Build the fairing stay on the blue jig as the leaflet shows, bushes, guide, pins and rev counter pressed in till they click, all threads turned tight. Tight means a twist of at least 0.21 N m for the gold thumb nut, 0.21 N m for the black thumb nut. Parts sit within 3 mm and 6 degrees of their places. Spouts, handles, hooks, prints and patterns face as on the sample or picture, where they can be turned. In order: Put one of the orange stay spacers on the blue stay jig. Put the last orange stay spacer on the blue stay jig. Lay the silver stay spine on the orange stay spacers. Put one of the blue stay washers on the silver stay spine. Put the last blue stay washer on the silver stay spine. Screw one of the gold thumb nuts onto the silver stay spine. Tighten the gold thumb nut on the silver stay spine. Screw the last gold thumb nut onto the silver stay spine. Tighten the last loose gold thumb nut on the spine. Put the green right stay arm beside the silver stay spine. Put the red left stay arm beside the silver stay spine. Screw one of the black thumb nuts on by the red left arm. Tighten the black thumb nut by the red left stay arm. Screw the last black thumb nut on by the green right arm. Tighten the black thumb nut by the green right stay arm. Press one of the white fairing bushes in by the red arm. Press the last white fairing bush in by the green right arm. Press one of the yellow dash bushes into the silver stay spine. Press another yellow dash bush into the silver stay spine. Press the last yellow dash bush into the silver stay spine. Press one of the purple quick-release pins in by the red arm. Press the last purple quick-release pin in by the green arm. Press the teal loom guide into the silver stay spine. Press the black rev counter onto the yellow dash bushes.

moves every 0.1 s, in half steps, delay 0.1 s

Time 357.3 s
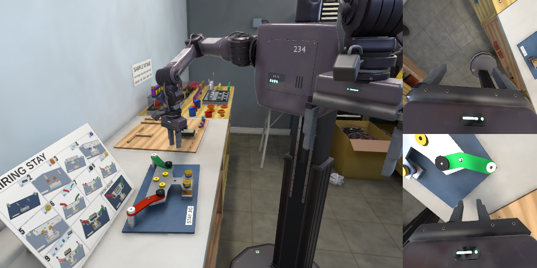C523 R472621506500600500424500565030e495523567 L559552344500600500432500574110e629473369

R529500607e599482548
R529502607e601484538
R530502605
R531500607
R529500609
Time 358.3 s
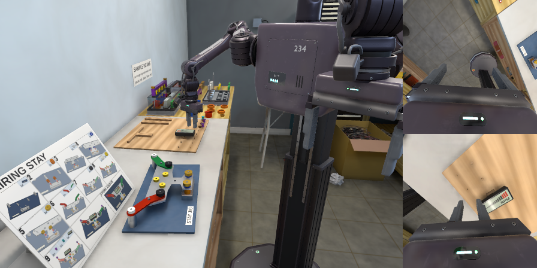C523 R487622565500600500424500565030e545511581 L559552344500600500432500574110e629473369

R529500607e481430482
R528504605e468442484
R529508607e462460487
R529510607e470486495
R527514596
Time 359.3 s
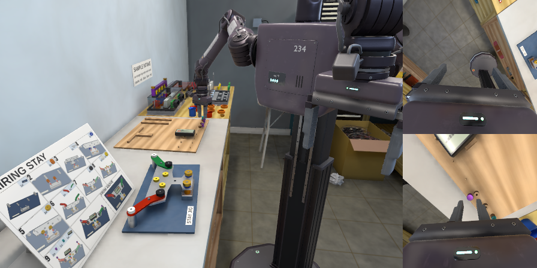C523 R499627612500600500424500565030e537499578 L558552344500600500432500574110e629473369

hold
hold
hold
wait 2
R504500499
hold
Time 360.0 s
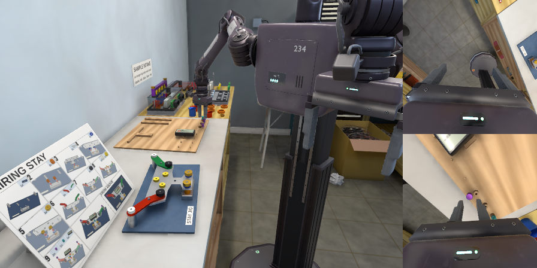C523 R500627613500600500424500565030e537500578 L558552344500600500432500574110e629473369

hold
hold
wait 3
R502508500
R502520500
R500534500
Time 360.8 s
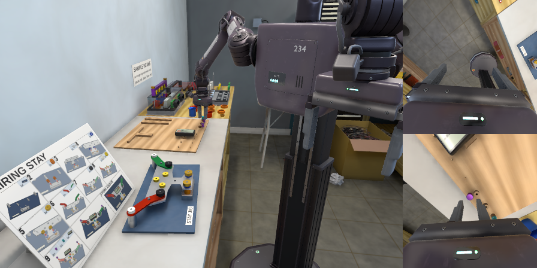C523 R500629613501600500424500565030e537501578 L558552344500600500432500574110e629473369

R500542498
R500538500
R502528500
R504516501
R504510499
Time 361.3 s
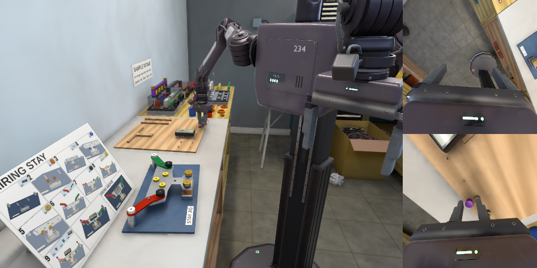C523 R499638613501600500424500565030e534508580 L558552344500600500432500574110e629473369

hold
hold
R502500500500500500469
hold
hold
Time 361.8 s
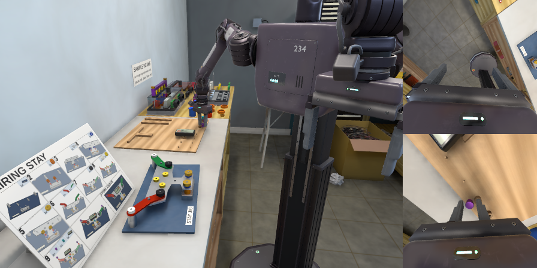C523 R500639613501600500424500565030e533509580 L558552344500600500432500573110e629473369

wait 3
R502498500
hold
hold
R502482498
R501462494
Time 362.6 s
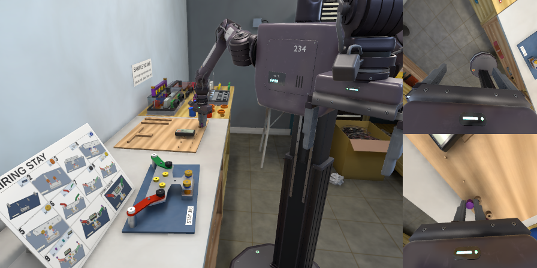C523 R500639613501600500424500565018e533509580 L558552344500600500432500574110e629473369

R498446475
R491442450
R482458421
R477478402
R474490394e507492497
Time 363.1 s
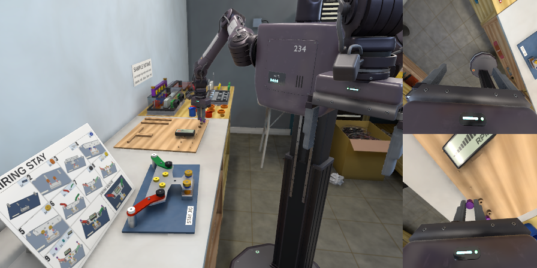C523 R497627602501600501424500565018e537498577 L559552344500600500432500574110e629473369

R474492394
R474492396
R476492396
R476492394
R474490394
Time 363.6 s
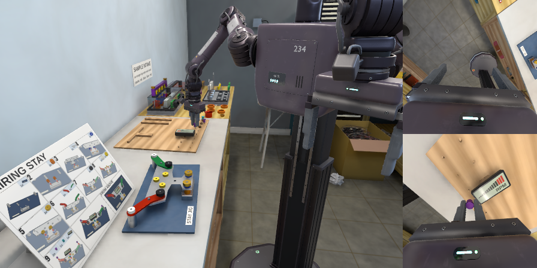C523 R489625573501600501424500565018e536497577 L558552344500600500432500574110e629473369

R474490394e467524504
R474492394
R474492396
R476490396
R476490394
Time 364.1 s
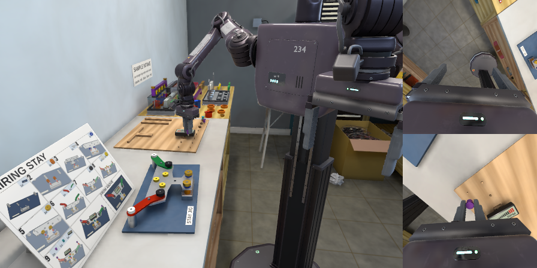C523 R482623544501600501424500565018e525503577 L558552344500600500432500574110e629473369

R474492394
R474492394
R476490394
R476490396
R474490396
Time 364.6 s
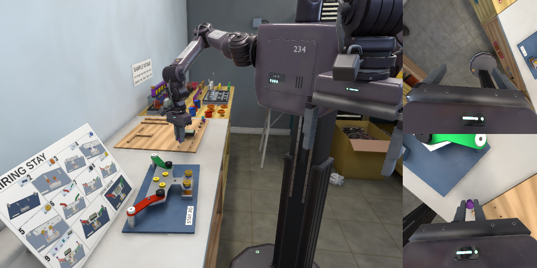C523 R474620514501600501424500565018e503514571 L558552344500600500432500574110e629473369

R474490394
R476492394
R476492394
R476490396500500502500e436534415
R476490396e442524406
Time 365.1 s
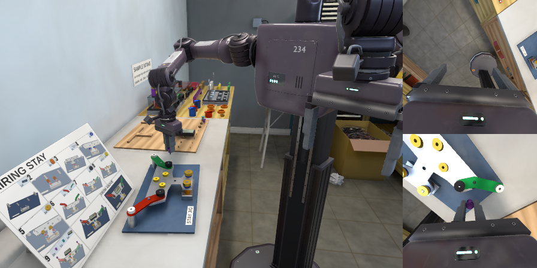C523 R467618485501600500424500565018e482528553 L558552344500600500432500574110e629473369

R474490394e447514399
R476490394e454496396
R476490394498500500500e461482389
R476490396e469468389
R476490398e479462389
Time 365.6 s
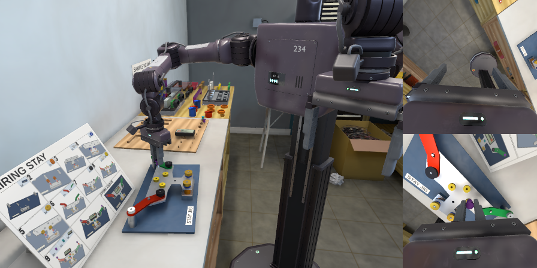C523 R459616455501600500424500565018e468529526 L558552343500600500432500574110e629473369

R474490396e491462382 Le490498498
R476496396e501468380
R474502398500500502500e512482378
R475508400
R479514413
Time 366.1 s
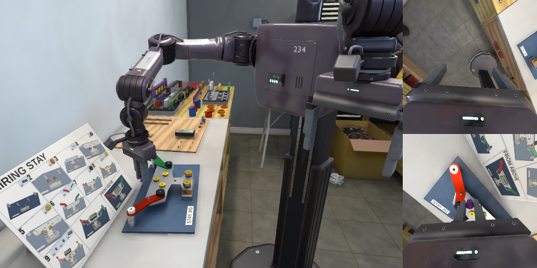C523 R451615426501600500424500565018e467521494 L559552343500600500432500574110e630473369

R484516432
R490510455
R494506475
R497502491
hold
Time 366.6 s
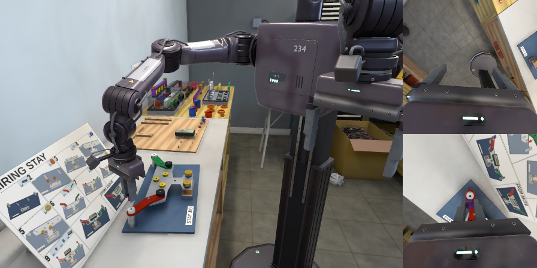C523 R447618409500600500424500565018e473524475 L559552343500600500432500574110e630473369

R501500504
hold
hold
hold
hold
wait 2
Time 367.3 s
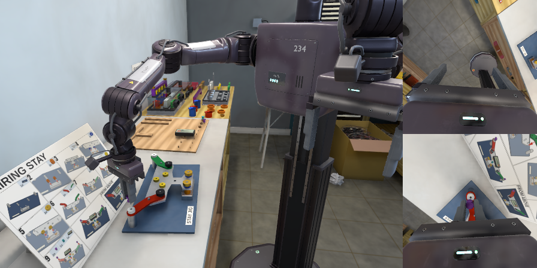C523 R447619409500600500424500565018e473524474 L559552343500600500432500574110e630473369

hold
R501498506
hold
R501498506
hold
hold
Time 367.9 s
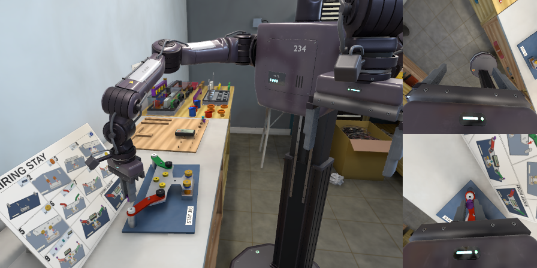C523 R447619409500600500424500565018e473524475 L559552343500600500432500574110e630473369

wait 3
R502504502
R502514502
R502520502
R499518504500502500500
R499512504
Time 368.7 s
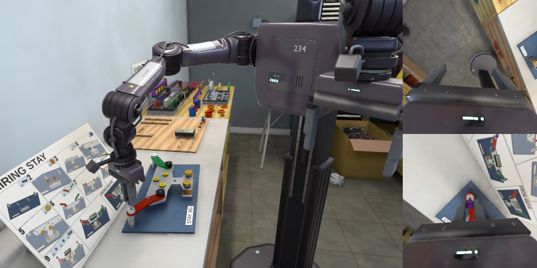C523 R447622409500600500424500565018e473526474 L559552343500600500432500574110e630473369

R504510503
R504510503
R501508504
R502506502
R502506502
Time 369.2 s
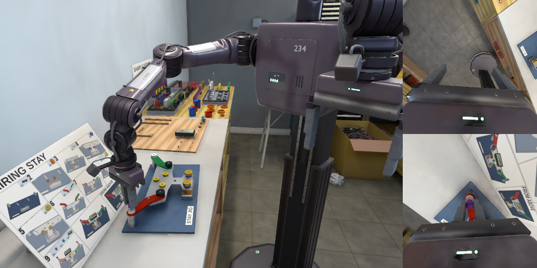C523 R447624409500600500425500566018e474528473 L559552343500600500432500574110e630473369

hold
hold
R502516502
R502526502
R502528502
R504532503
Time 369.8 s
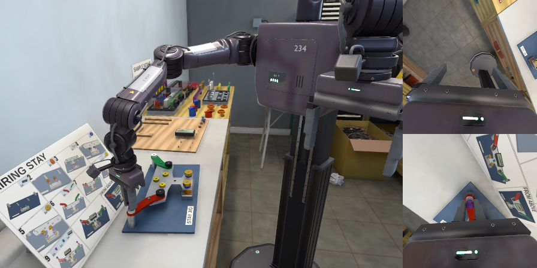C523 R446626409500600500425500566018e474529472 L559552344500600500432500574110e629473369

R505534505
R505534505
hold
hold
hold
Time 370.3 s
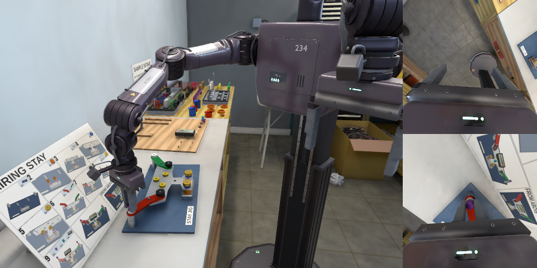C523 R447627409499600500425500566018e475530471 L559552344500600500432500574110e629473369

R503516507
R503506507
R503500505
R503496505
hold
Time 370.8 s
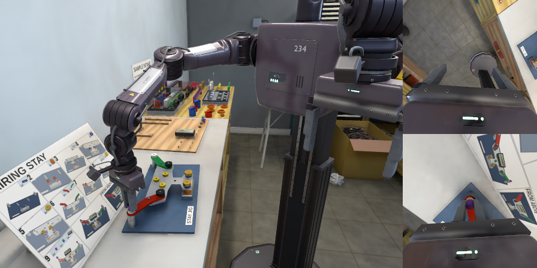C523 R447627409500600500425500566018e474530472 L558552343500600500432500574110e629473369

hold
hold
hold
R503496505500500500510
hold
